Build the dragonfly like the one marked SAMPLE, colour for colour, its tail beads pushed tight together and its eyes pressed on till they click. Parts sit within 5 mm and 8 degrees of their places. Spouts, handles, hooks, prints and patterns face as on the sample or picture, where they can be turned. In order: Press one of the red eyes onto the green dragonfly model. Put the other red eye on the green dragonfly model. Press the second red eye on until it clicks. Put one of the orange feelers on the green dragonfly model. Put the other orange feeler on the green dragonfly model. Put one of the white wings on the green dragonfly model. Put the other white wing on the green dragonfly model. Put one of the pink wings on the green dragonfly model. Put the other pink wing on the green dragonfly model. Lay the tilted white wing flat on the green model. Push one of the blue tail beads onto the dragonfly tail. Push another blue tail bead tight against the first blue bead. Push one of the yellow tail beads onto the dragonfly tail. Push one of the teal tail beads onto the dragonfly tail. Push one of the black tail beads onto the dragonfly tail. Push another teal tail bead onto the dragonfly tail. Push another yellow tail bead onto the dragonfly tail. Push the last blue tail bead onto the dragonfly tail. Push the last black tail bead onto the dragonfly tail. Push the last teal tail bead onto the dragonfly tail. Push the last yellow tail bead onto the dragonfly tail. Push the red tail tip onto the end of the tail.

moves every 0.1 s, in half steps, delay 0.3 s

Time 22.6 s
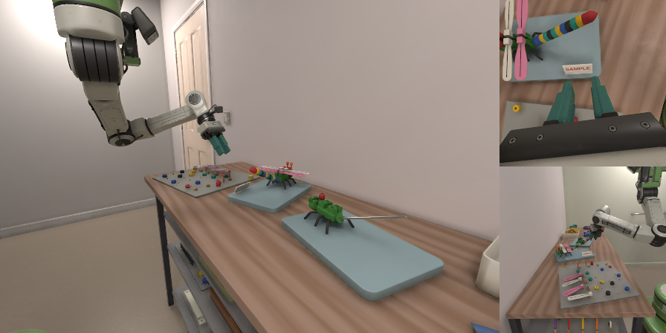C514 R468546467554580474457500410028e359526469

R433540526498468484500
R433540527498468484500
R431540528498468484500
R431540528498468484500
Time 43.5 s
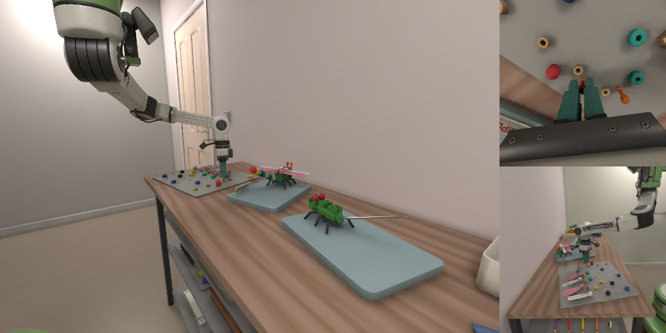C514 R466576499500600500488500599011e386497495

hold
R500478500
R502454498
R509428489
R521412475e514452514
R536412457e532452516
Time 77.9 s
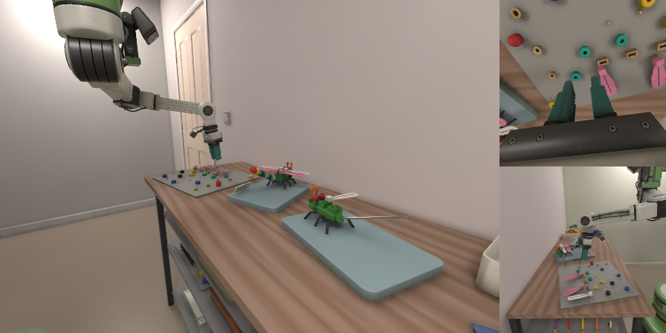C514 R453560524513599510435500576027e367486493

R429514587500494500500
R429514587500494500500
R433512582500494502500
R438512575500494502500
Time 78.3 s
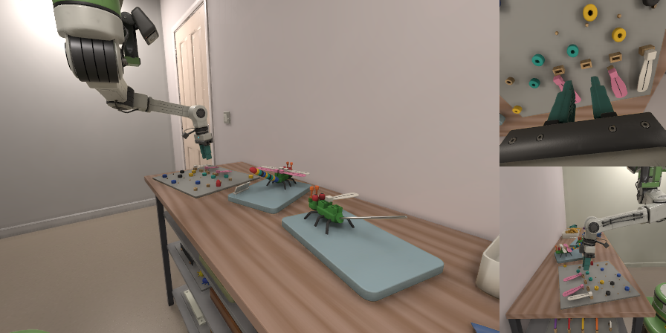C514 R438563543512599510431500573027e364488491

R452508559502494500500e515502506
R469506539502496500500
R484502518
hold
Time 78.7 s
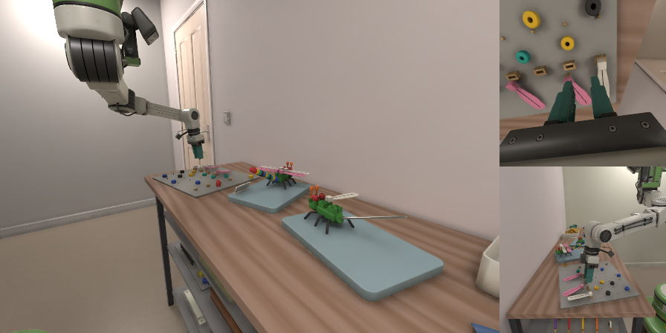C514 R423566562511599510428501569027e367490492

hold
hold
R500516502491504509500
R502532502484506516500
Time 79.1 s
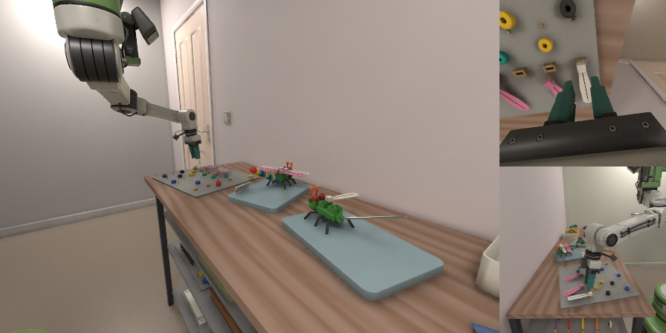C514 R421566564511599511427500569027e368490492

R506542501489504512500
R502540502
R500534500
R502526500500500500500
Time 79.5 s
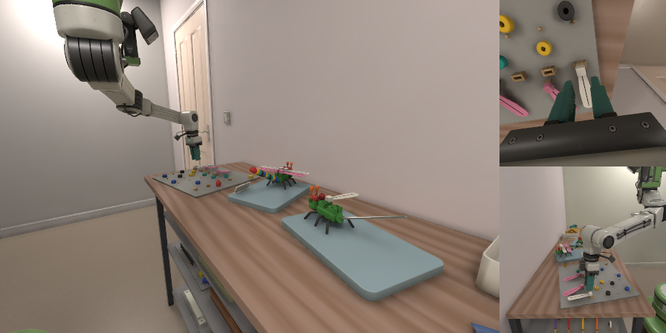C514 R421572565503600504429500571027e377492494

R500516500
hold
R500502500
R500500500500500500496
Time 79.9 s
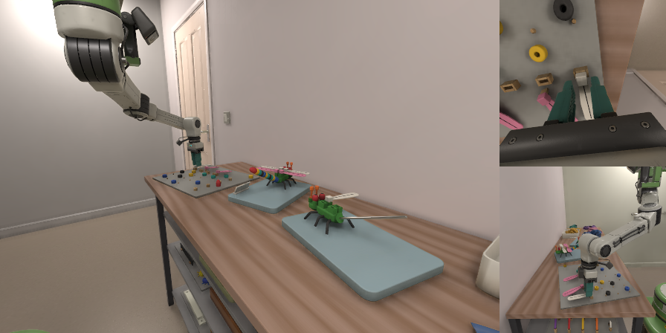C514 R421578565503600504429500571027e380496494

hold
hold
hold
hold
R500500500500500500496
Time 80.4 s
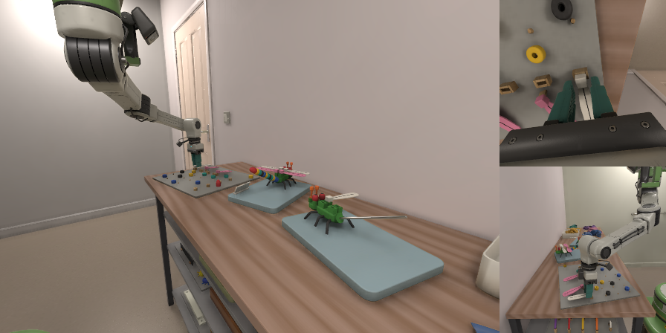C514 R421579565503600504429500571027e380496494

hold
R500500498500500500496
hold
R500502500500500500496
